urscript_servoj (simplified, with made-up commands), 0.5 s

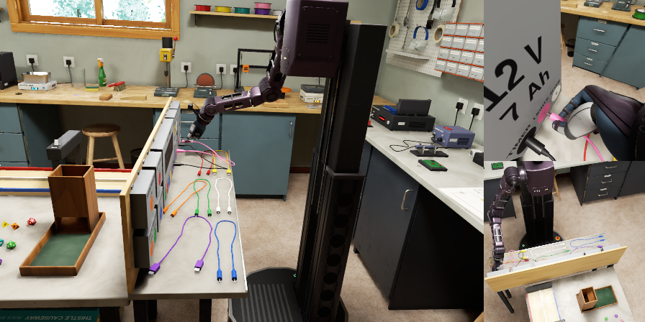R joints 1 32 -7 76 12 -50 108, 454 -378 79, 49 35 -80, 9 -93 -35, 2, tips 17 29 104, 13 50 105, 6 38 54, -9 35 48, -18 34 44. Torso joints 873. Base. Camera 356 1162 611, -9 -92 -38, -100 8 6
servoj([0.0186, 0.5524, -0.1157, 1.3233, 0.2052, -0.8652, 1.8844])
rq_move(249)
set_thumb([0.017, 0.029, 0.104])
set_index([0.013, 0.050, 0.105])
set_middle([0.006, 0.038, 0.054])
set_ring([-0.009, 0.035, 0.048])
set_little([-0.018, 0.034, 0.044])
set_torso([0.873])
set_base([0.000, 0.000, 0.0000])

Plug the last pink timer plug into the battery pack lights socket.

servoj([0.0384, 0.5465, -0.1204, 1.3053, 0.2037, -0.8655, 1.8787])
rq_move(255)
set_thumb([0.016, 0.034, 0.103])
set_index([0.014, 0.044, 0.103])
set_little([-0.018, 0.035, 0.043])
